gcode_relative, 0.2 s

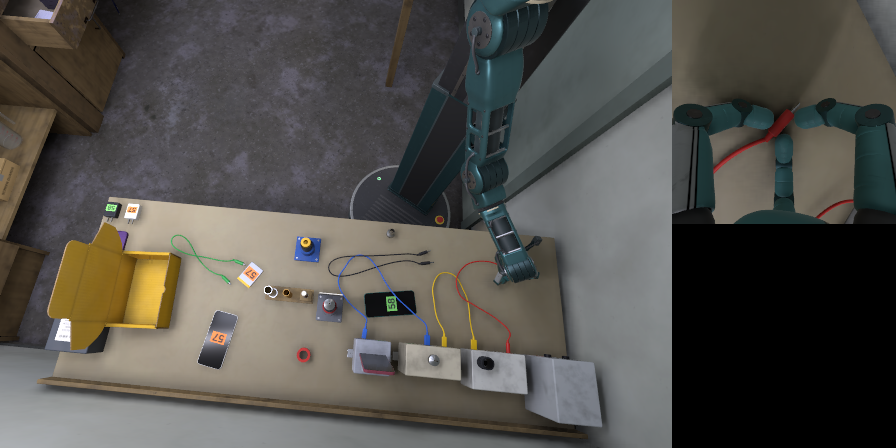R 200 439 5, -10 49 -87, 76 60 25, 23, tips 0 -20 136, 17 10 136, -17 10 136. Base. Camera 688 71 1072, -24 -17 -95, -61 80 1

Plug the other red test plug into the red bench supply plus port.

G91 G1 X0.0 Y0.0 Z0.0 A0.0 B0.0 C0.0 S14.4
M100 (thumb) 0.0 4.9 0.7
M100 (index) -3.8 -2.1 0.0
M100 (middle) 3.5 -2.0 0.0
